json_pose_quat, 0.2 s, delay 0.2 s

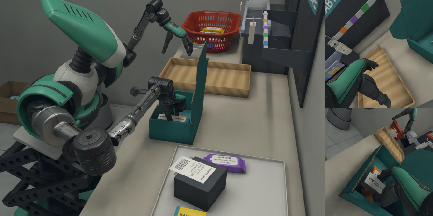R 471 31 837, 18 2 -98, 0 100 2, 31, tips 15 24 124, 23 70 125, 7 70 125, -10 42 56, -22 42 51. L 400 421 953, 0 0 -100, -100 0 0, 96, tips 15 12 123, 21 -106 124, 4 -106 125, -13 -107 122, -28 -104 102. Base. Camera 699 -1048 1521, -21 84 -50, 97 24 0
{"right": {"position": [0.471, 0.031, 0.837], "rotation": [0.088, 0.002, 0.996, 0.009], "gripper": 0.031, "thumb": [0.015, 0.024, 0.124], "index": [0.023, 0.070, 0.125], "middle": [0.007, 0.070, 0.125], "ring": [-0.010, 0.042, 0.056], "little": [-0.022, 0.042, 0.051]}, "left": {"position": [0.400, 0.421, 0.953], "rotation": [0.001, 0.707, -0.707, 0.000], "gripper": 0.096, "thumb": [0.015, 0.012, 0.123], "index": [0.021, -0.106, 0.124], "middle": [0.004, -0.106, 0.125], "ring": [-0.013, -0.107, 0.122], "little": [-0.028, -0.104, 0.102]}, "base": [0.000, 0.000, 0.000]}

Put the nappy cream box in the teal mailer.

{"right": {"position": [0.472, 0.031, 0.834], "rotation": [0.089, 0.002, 0.996, 0.009], "gripper": 0.035, "thumb": [0.015, 0.022, 0.124], "index": [0.024, 0.072, 0.125], "middle": [0.007, 0.072, 0.125], "ring": [-0.010, 0.041, 0.056]}}
